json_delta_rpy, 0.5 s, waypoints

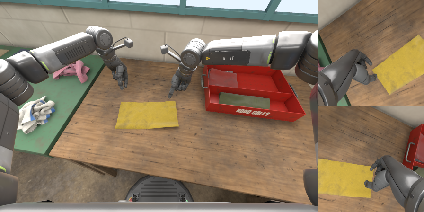R 492 -56 901, -43 36 -83, 81 -25 -53, 23, tips 15 20 124, 15 73 125, 6 44 74, -10 40 66, -21 39 60. L 533 169 911, -58 -9 -81, -81 13 57, 19, tips 15 -23 125, 15 -71 126, 6 -43 74, -10 -40 66, -21 -39 60. Base. Head 0 52. Camera 89 0 1369, 58 0 -82, 0 -100 0

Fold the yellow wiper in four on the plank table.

{"right": {"position": {"x": -32.9, "y": 14.2, "z": 11.0}, "rotation": {"roll": 2.0, "pitch": -10.0, "yaw": -17.9}, "grip": 0.32, "thumb": {"thumb_x": 0.0, "thumb_y": -4.7, "thumb_z": 0.0}, "index": {"index_x": 0.0, "index_y": 4.8, "index_z": 0.0}, "middle": {"middle_x": 0.0, "middle_y": -0.8, "middle_z": -0.6}, "ring": {"ring_x": -0.1, "ring_y": 0.5, "ring_z": -0.5}, "little": {"little_x": 0.2, "little_y": 0.0, "little_z": 0.1}}, "left": {"position": {"x": 7.9, "y": -11.7, "z": 18.2}, "rotation": {"roll": -4.6, "pitch": -9.1, "yaw": -12.1}, "grip": 0.24, "thumb": {"thumb_x": 0.0, "thumb_y": 2.0, "thumb_z": 0.0}, "index": {"index_x": 0.2, "index_y": -2.9, "index_z": 0.0}, "middle": {"middle_x": -0.1, "middle_y": 0.6, "middle_z": -0.6}, "ring": {"ring_x": 0.0, "ring_y": 0.1, "ring_z": -0.1}, "little": {"little_x": 0.3, "little_y": 0.0, "little_z": 0.0}}, "base": {"forward": 0.0, "left": 0.1, "turn_left": 0.0}}
